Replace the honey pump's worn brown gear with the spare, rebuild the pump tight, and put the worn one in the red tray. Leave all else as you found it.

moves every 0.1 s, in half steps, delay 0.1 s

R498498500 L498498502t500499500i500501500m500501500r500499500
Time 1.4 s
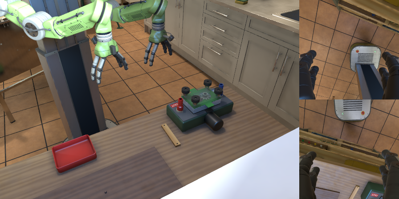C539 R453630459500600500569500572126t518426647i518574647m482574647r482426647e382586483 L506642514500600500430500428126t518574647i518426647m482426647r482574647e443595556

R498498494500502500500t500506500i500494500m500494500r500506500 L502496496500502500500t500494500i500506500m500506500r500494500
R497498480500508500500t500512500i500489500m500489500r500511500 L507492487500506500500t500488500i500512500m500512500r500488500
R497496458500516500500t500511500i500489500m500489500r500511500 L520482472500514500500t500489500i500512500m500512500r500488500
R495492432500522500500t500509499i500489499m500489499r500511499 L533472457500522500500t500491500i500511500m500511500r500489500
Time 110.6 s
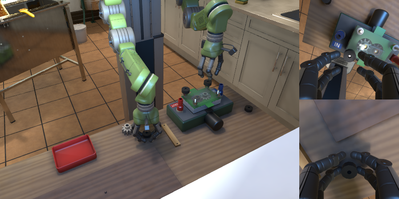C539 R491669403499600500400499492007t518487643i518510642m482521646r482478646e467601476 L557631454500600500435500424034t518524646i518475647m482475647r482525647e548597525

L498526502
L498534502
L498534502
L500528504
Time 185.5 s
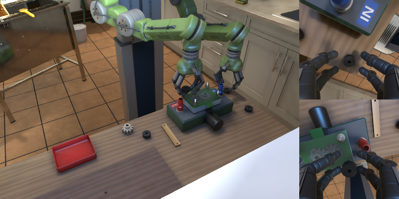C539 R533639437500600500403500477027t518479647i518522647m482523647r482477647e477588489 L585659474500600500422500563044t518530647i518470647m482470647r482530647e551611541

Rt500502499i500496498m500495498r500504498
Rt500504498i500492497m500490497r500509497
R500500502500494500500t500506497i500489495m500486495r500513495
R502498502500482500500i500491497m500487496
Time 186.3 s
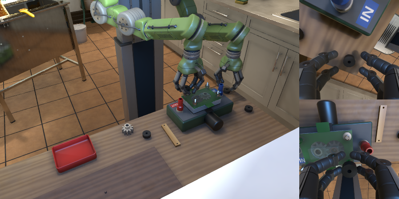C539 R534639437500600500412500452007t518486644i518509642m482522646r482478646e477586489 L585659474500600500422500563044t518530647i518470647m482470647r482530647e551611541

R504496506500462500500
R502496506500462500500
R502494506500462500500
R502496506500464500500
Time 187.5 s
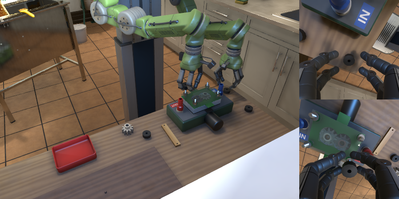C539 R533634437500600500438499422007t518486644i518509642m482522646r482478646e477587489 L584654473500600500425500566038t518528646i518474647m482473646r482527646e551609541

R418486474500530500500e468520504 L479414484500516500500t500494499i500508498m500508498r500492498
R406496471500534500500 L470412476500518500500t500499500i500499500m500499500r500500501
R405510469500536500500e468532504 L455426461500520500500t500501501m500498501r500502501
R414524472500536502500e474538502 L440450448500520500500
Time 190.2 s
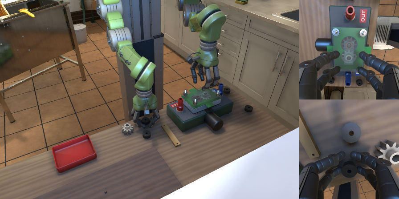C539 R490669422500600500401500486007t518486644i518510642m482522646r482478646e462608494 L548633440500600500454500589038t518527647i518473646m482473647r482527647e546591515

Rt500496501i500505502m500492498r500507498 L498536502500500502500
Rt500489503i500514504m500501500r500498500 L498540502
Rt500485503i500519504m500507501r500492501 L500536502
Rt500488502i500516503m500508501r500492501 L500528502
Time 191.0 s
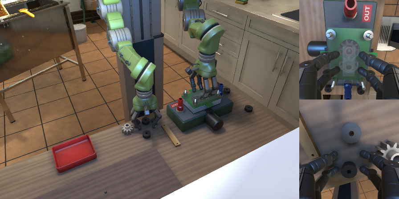C539 R490670422500600500401500486044t518470647i518530647m482531647r482470647e462608494 L548644440500600500454500589038t518527647i518473646m482473647r482527647e546596516

Lt500491500i500508500m500509500r500492500
L500500502t500498500i500502500m500502500r500498500
Lt500495498i500508498m500508498r500492498
Lt500497500i500503500m500501500r500497500
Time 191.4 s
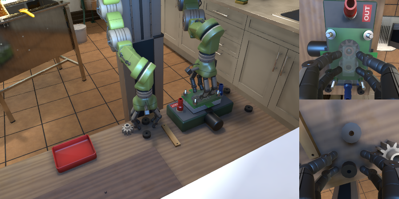C539 R490670422500600500401500486044t518470647i518530647m482530647r482470647e462608494 L548644440500600500454500589026t518521646i518479646m482479646r482521646e546596516

Li500504500m500500501r500496500
Lt500501500i500501500m500502500r500499500
Lt500497498i500507498m500508497r500494498
Lt500494497i500512496m500514495r500489496
Lt500492497i500513495r500488495
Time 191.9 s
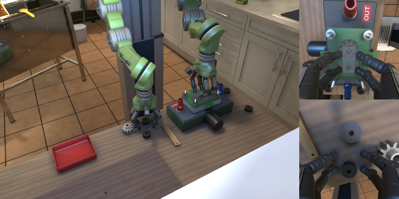C539 R490670422500600500401500486044t518470647i518530647m482530647r482470647e462608494 L548644440500600500454500589025t518520646i518480646m482479646r482520646e546596516

Lt500493498i500511496r500488496
hold
hold
R500488504 L498492502
R500478504 L500486502
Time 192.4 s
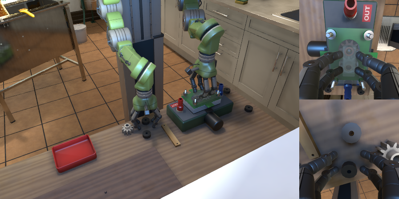C539 R490669422500600500401500486044t518470647i518530647m482530647r482470647e462608494 L548644440500600500454500589023t518520646i518480646m482480646r482520646e546596516

R500464502 L500478502
R500454502 L500474504
R500460502 L500470504
R500472502 L500472502
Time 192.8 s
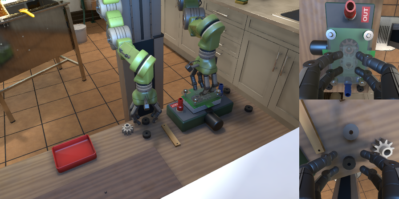C539 R490661422500600500401500486044t518470647i518530647m482530647r482470647e462605494 L548639440500600500454500589023t518520646i518480646m482480646r482520646e546594515

R500484502 L500474502
L500474502
L500478502
L500482502
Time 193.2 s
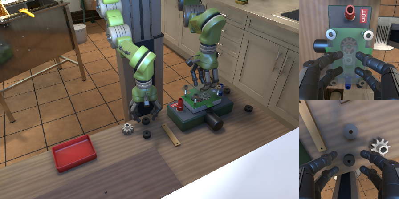C539 R490659422500600500401500486044t518470647i518530647m482530647r482470647e462605494 L548635440500600500454500589023t518520646i518480646m482480646r482520646e546591515

hold
hold
hold
R500500502500526500500t500505500i500495500m500494500r500505500 L506496502
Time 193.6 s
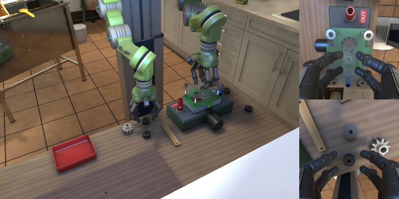C539 R490659422500600500401500486044t518470647i518530647m482530647r482470647e462605494 L548634440500600500454500589023t518520646i518480646m482480646r482520646e546590515

R500500502500554500500 L514496499
R500498502500578500500t500505500i500495500m500494500r500505500 L526498496
R498498504500594500500t500505500i500495500m500495500r500505500 L536498493
R500498502498602500500t500502499i500496499m500496499r500503499 L551496490
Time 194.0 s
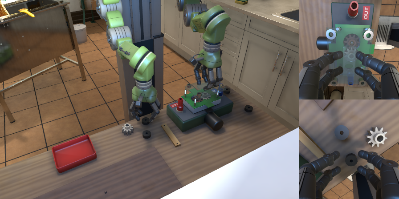C539 R490659422500600500408500539033t518476647i518525647m482524647r482475647e462607494 L553633438499600500454500589023t518520646i518480646m482480646r482520646e548590513

R500498502498604500500t500506499i500491498m500491498r500508498e502508498 L563498489e525506480
R500498502500604500500t500501500i500499500m500499500r500501500 L575496486
R500500504500604500500t500504499i500495499m500495499r500504499 L581496486
R500498502500604500500t500499501i500502501m500503501r500498501 L583496484
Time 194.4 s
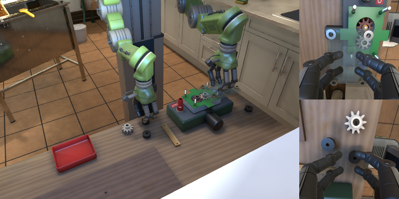C539 R490659422500600500462500592024t518480646i518520646m482519646r482480646e463609493 L569633435499600500454499589023t518520646i518480646m482480646r482520646e554590508

R500498502500602500500r500499501 L583498484
R498498502500602500500 L583496484
R500498502500602500500 L581496484
R500500502500604500500 L581498484
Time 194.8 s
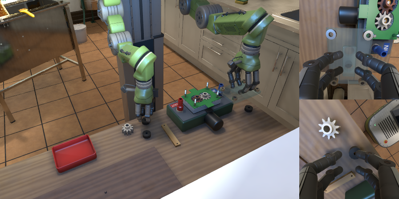C539 R490659422500600500537500593026t518479647i518521647m482521647r482478647e463613493 L587634431499600501454499589023t518520646i518480646m482480646r482520646e563588502

R500500502498604500500 L577502484
R498498502498604500500 L565514487
R498498504500602500500 L551526490
R498498504500602500500 L536534495
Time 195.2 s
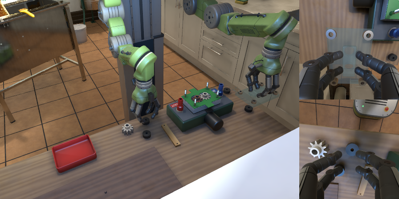C539 R490659422500600500591500541026t518479647i518521647m482521647r482478647e463616492 L602637428499600501454499589023t518520646i518480646m482480646r482520646e570586497

R498500502500604500500 L522538498
R498498502500604498500 L510538499
R498498502500600500500 L502536500
R500498502500586500500 L498536502
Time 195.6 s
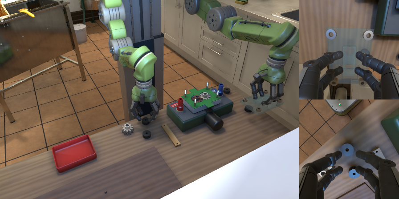C539 R490659422499600500594501466026t518479647i518521647m482521647r482478647e463619491 L605646427499600500454499589023t518520646i518480646m482480646r482520646e572589497

R500500502500566500500 L498536502
R498500502500536500500 L498534502
L498530502
R498498502498502500500 L498522502
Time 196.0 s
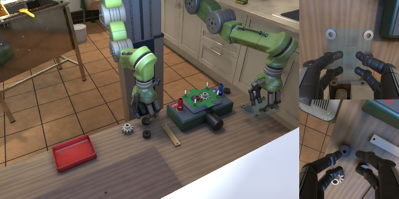C539 R490659422500600500579501438026t518479647i518521647m482521647r482478647e464620491 L605654427499600500454499589023t518520646i518480646m482480646r482520646e572592497

L498514502
Lm500511497
R500498502
L498496502
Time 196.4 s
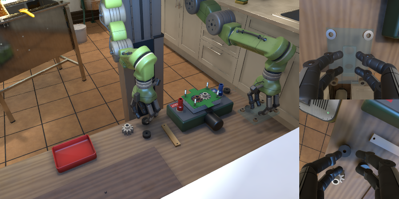C539 R490659422499600500579500438026t518479647i518521647m482521647r482478647e463620491 L605657427499600500454500589023t518520646i518480646m482480646r482520646e572593497

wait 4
L496494502
hold
hold
hold
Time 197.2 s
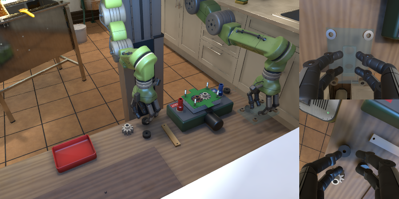C539 R490659422499600500579500438026t518479647i518521647m482521647r482478647e464620491 L605657427499600500454500589023t518520646i518480646m482480646r482520646e572593497

R506488504502502498500e502484494 Le502486498
R515474507504504496500e505476490
R527454510506508494500
R537438513510514493500 L498500504
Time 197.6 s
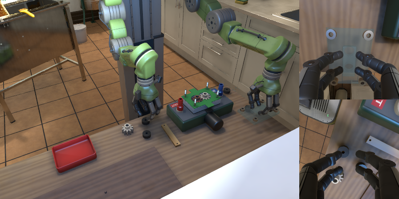C539 R494654423502600502577500436026t518479647i518521647m482521647r482478647e464616490 L605656427499600500454500589023t518520646i518480646m482480646r482520646e572591497

R549424514511516491500
R557418518511518489500
R566426523511520487500
R578440526511520485500
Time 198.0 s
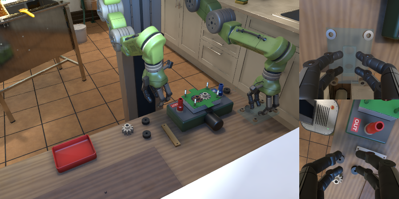C539 R506638427510599510567501426026t518479647i518521647m482521647r482478647e467601487 L605657427499600500454500589023t518520646i518480646m482480646r482520646e572591497

R588462528511520485500e523478482
R594480529509518485500e525496484
R596494529509518485500e527504492
R598498529509518483500
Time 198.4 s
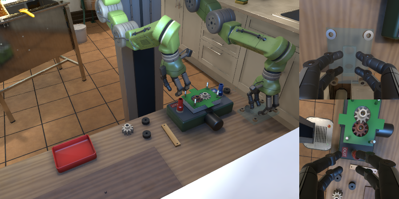C539 R527633433521597515556501417026t518479647i518521647m482521647r482478647e473598485 L605657427499600500454500589023t518520646i518480646m482480646r482520646e572592497

R592498529507518485500
R580498526505516486500
R558498520503510488500
R535498511501506492500
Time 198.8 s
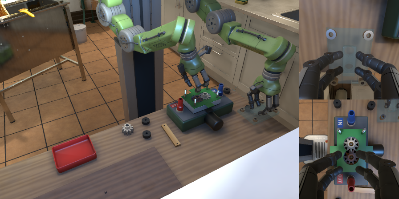C539 R544633439531593517547501412026t518479647i518521647m482521647r482478647e478604483 L605657427499600500454500589023t518520646i518480646m482480646r482520646e572592497

R514498505
hold
hold
hold
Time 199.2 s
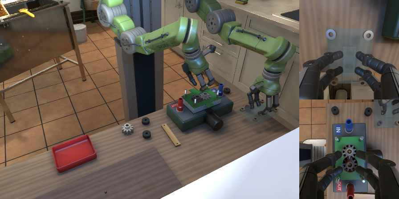C539 R547633439533593517546500411026t518479647i518521647m482521647r482478647e479605483 L605657427499600500454500589023t518520646i518480646m482480646r482520646e572592497

hold
hold
R496498502
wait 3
R500510502
R500522502
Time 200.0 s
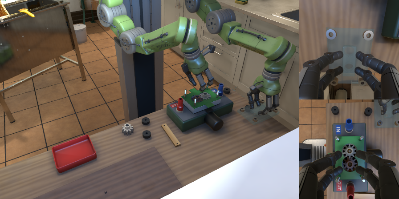C539 R546633439533593517546500411026t518479647i518521647m482521647r482478647e479605483 L605657427499600500454500589023t518520646i518480646m482480646r482520646e572592497

R500530502
R500534502500502498500
R498534500
R498530500
